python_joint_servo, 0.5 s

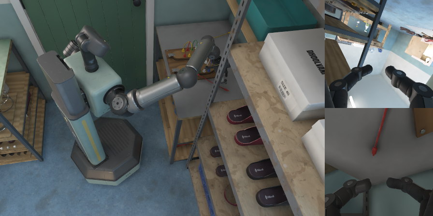R joints 125 31 -128 72 -79 2 89, 705 -403 883, 34 -39 -85, 81 59 5, 23, tips 0 -21 129, 23 102 130, 0 19 131, -23 103 129. L joints 36 28 -136 67 -69 41 -126, -82 305 407, -99 -9 -7, 11 -95 -30, 21, tips 0 20 145, 23 -101 130, 0 -19 147, -23 -102 129. Torso joints 480. Base. Camera -275 -877 2089, 38 39 -84, 76 -65 4
right.servo_j([2.186, 0.535, -2.231, 1.251, -1.378, 0.042, 1.557])
right.gripper.move(0.023)
right.move_thumb(0.000, -0.021, 0.129)
right.move_index(0.023, 0.102, 0.130)
right.move_middle(0.000, 0.019, 0.131)
right.move_ring(-0.023, 0.103, 0.129)
left.servo_j([0.622, 0.484, -2.378, 1.176, -1.209, 0.719, -2.201])
left.gripper.move(0.021)
left.move_thumb(0.000, 0.020, 0.145)
left.move_index(0.023, -0.101, 0.130)
left.move_middle(0.000, -0.019, 0.147)
left.move_ring(-0.023, -0.102, 0.129)
torso.move(0.480)
base.move(0.000, 0.000, 0.000)

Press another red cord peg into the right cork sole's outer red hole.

right.servo_j([2.016, 0.475, -2.253, 0.990, -1.352, 0.157, 1.696])
right.gripper.move(0.022)
right.move_index(0.023, 0.103, 0.129)
right.move_middle(0.000, 0.020, 0.131)
right.move_ring(-0.023, 0.102, 0.129)
left.servo_j([0.621, 0.484, -2.377, 1.176, -1.209, 0.718, -2.200])
left.move_index(0.023, -0.103, 0.129)
left.move_middle(0.000, -0.018, 0.147)
